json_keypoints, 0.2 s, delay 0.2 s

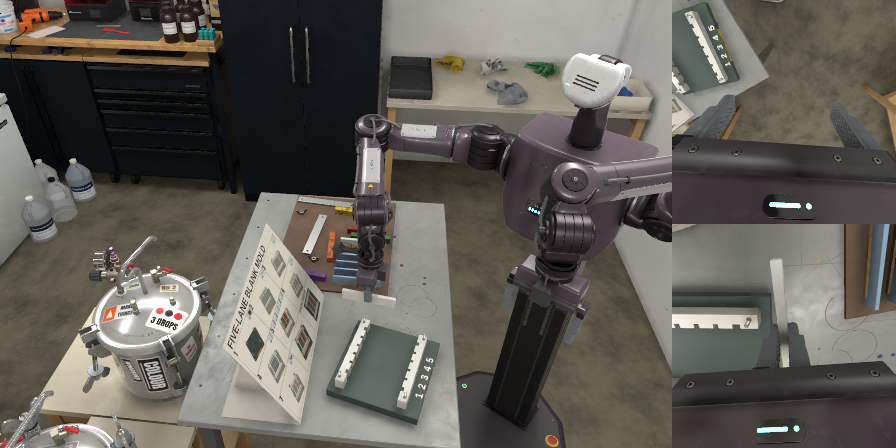R 436 -321 109, 0 1 -100, -91 -42 -1, 9. L 512 122 403, 0 0 -100, 0 100 0, 110. Base. Camera 1259 277 1162, -59 -51 -62, -65 76 -1
{"right": {"points": [436.0, -321.8, 228.8, 449.5, -314.9, 108.9, 423.4, -327.1, 108.7]}, "left": {"points": [511.8, 121.9, 523.4, 511.7, 187.2, 403.6, 511.7, 57.2, 403.3]}, "base": [0.0, 0.0, 0.000]}

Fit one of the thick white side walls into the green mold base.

{"right": {"points": [541.1, -227.1, 225.6, 551.4, -222.9, 105.7, 532.4, -230.4, 105.5]}, "left": {"points": [511.8, 123.0, 523.5, 511.8, 188.1, 403.5, 511.8, 58.1, 403.4]}, "base": [-0.1, -0.1, 0.000]}
